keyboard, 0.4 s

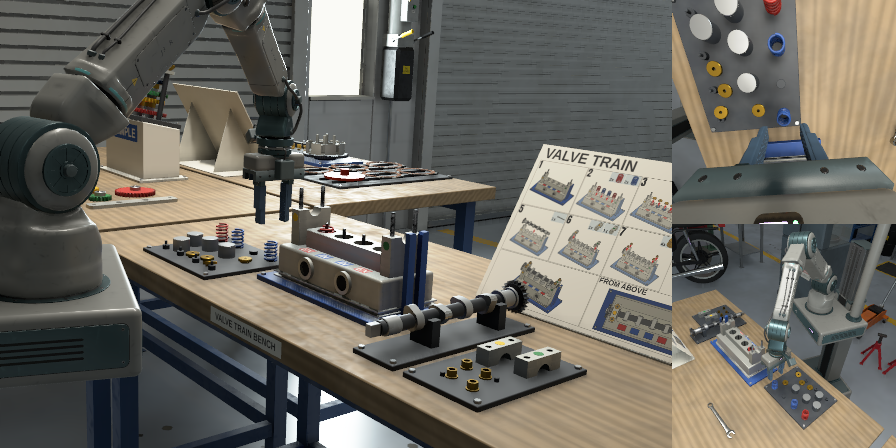R -108 328 1565, -1 100 0, 78 1 62, 44. Base. Camera 1244, 1 21 98, 100 -4 0

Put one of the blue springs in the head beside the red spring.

> a1 f11 w1
